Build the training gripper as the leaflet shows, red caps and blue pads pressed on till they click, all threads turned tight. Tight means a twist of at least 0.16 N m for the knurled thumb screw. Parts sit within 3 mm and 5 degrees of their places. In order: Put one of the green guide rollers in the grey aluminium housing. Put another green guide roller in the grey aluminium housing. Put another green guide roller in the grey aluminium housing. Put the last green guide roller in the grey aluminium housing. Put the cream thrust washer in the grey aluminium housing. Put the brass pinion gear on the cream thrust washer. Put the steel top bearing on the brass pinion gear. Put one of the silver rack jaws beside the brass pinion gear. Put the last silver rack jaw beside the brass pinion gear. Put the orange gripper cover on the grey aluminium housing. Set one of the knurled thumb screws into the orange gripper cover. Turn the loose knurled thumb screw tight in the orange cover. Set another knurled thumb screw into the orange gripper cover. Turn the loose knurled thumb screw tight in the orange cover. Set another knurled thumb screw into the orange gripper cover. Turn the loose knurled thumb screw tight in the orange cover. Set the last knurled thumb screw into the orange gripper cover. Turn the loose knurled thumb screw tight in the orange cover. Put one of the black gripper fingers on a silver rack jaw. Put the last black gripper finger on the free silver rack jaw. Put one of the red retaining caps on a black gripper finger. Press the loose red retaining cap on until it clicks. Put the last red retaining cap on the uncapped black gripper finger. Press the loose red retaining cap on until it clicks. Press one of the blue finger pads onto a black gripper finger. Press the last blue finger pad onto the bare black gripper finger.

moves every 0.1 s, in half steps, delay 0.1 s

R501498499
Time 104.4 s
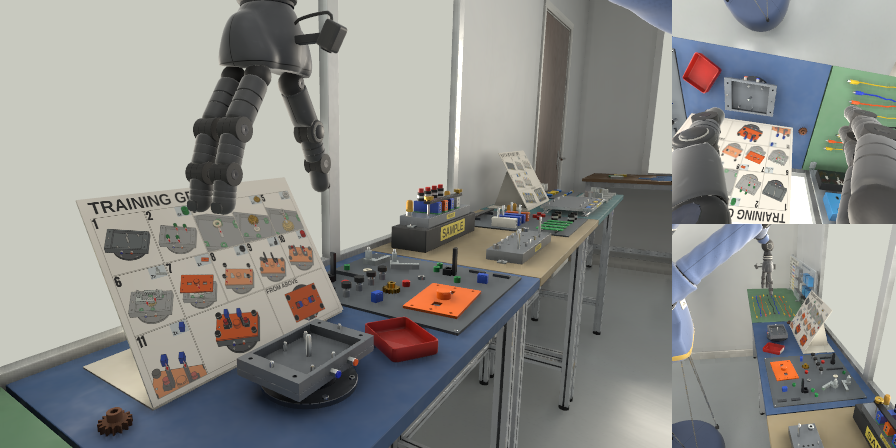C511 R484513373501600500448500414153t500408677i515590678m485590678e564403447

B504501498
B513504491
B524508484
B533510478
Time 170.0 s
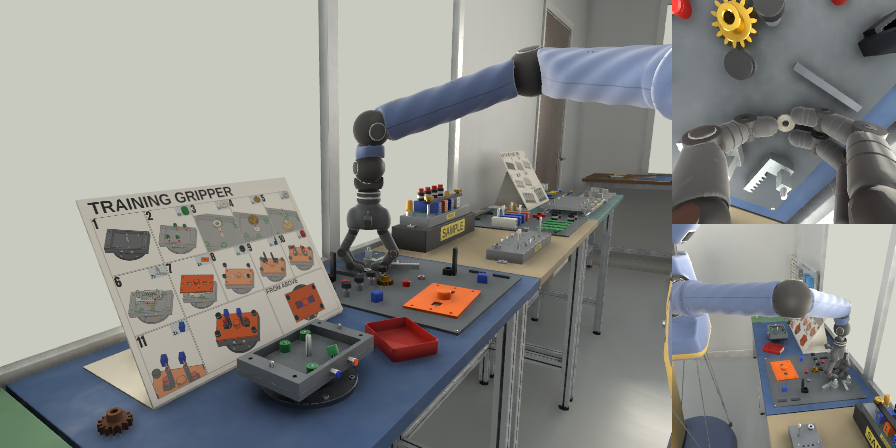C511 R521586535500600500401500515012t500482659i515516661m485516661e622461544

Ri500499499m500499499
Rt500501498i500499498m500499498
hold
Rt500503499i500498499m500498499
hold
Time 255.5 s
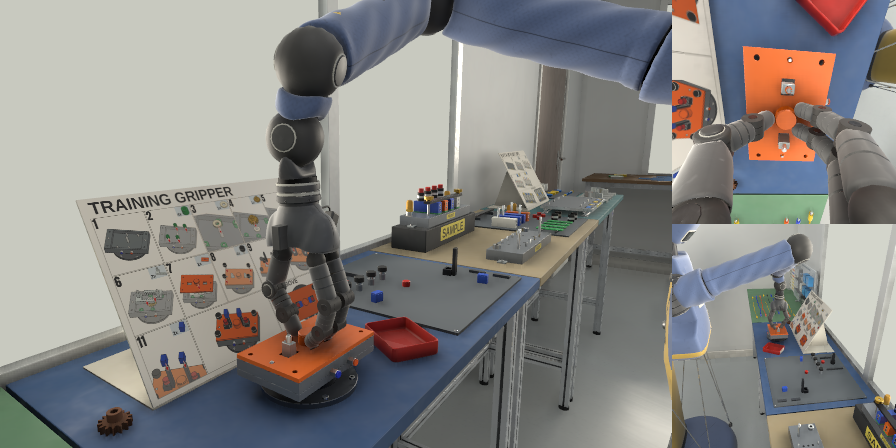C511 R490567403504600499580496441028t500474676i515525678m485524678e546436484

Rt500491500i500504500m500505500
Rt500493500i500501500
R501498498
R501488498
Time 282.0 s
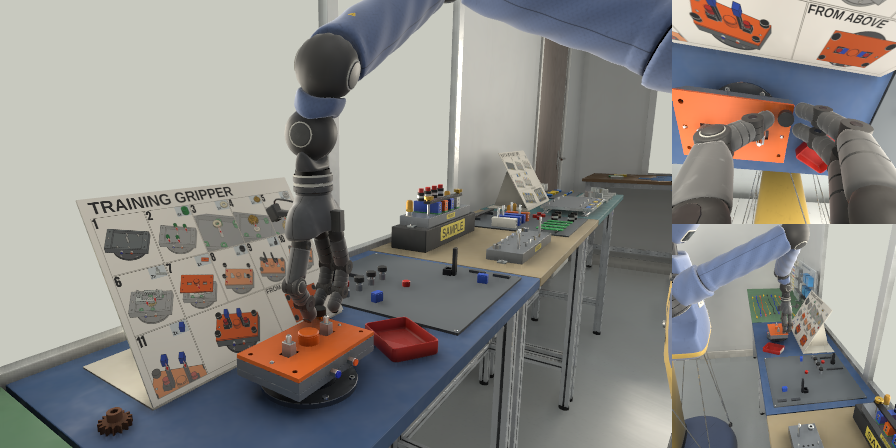C511 R494565423502600504536496593025t500476677i515523678m485523678e557419485

R505496496500398500500
R505498496500400500500
R503500500500400500500e506472479
R501504498500402500500
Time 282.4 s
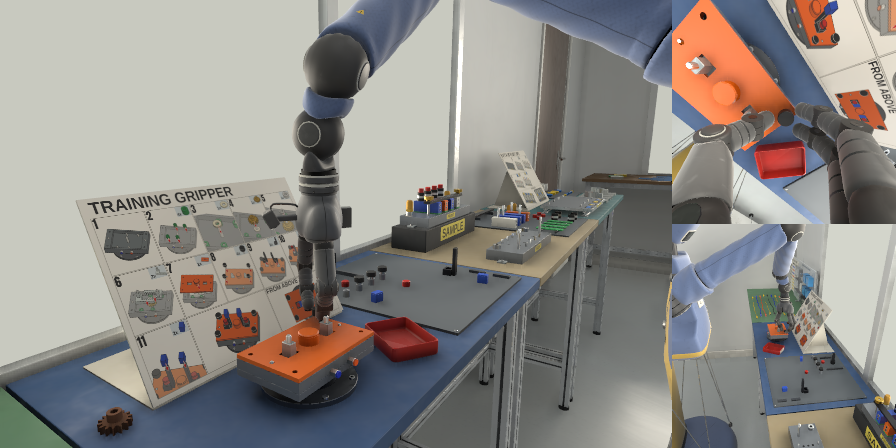C511 R494566423499600504461496592025t500476677i515523678m485523678e558412480

R501502498500416500500t500505500i500495500m500494500
R501500498500452500500
R501498498500486500500t500505500m500494500
R501498498500498500500t500505500i500495500m500494500
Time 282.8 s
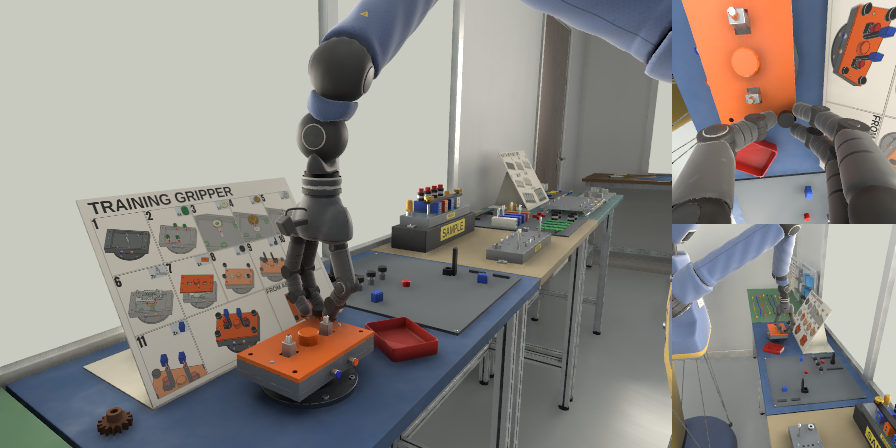C511 R495566423498600503428496570016t500480677i515519678m485518678e559409478

Rt500501500i500495500m500494500
Ri500495500m500494500
Rt500505498i500498499m500497498
Rt500511496i500495498m500494497
R501498496t500516494i500491496m500490495
Rt500516494i500490496
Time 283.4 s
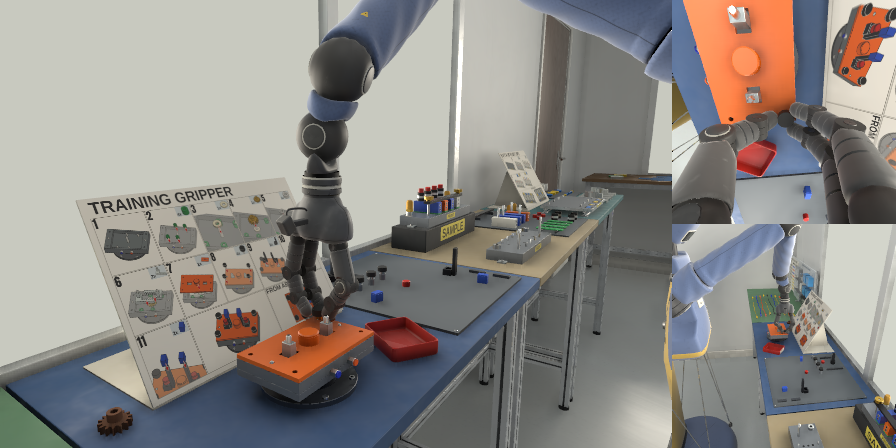C511 R495566423498600503428496570012t500482677i515517678m485515678e559409478

R500498497500512500500i500489496m500488496
R498498496500548500500m500488495
R497498498500582500500e492526517
R497498498500598500500
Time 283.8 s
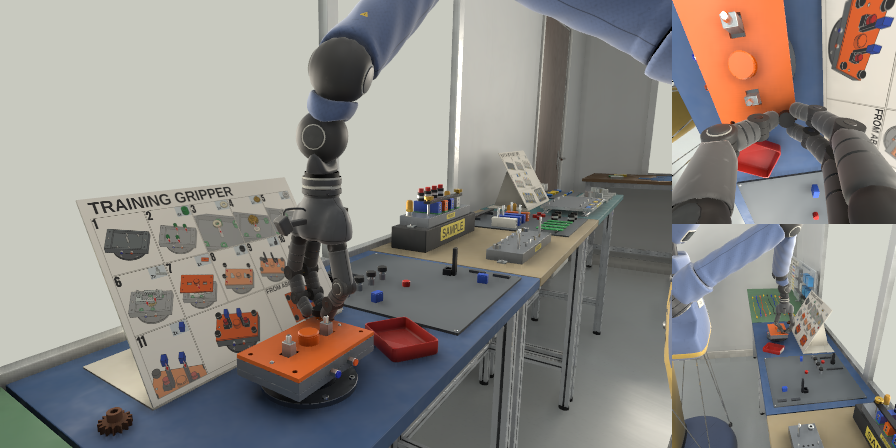C511 R495566423499600503447496584010t500483676i515516678m485514678e558412480

R497498498502602501500
R497498498502602501500e491534521
R496498499500602500500
R496498499500604500500
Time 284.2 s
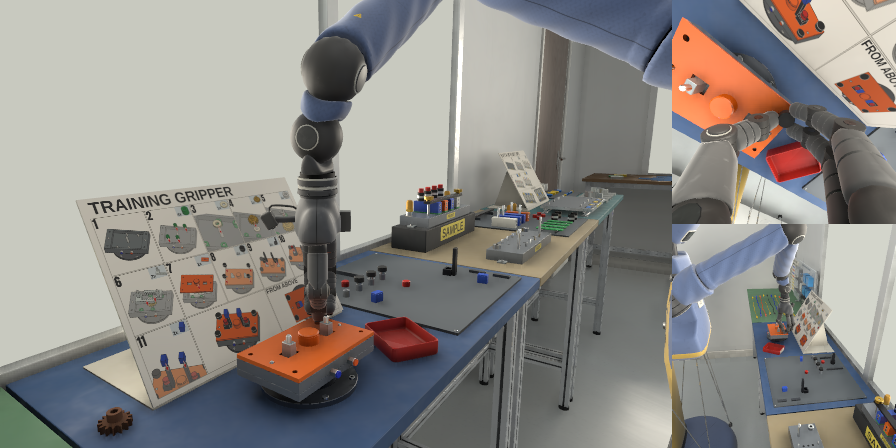C511 R494566423501600504519496598010t500482677i515516678m485514678e556419485

R497498500502602501500e496538528
R497498500502604501500
R499496502500602500500e500534526
R499498502500602500500
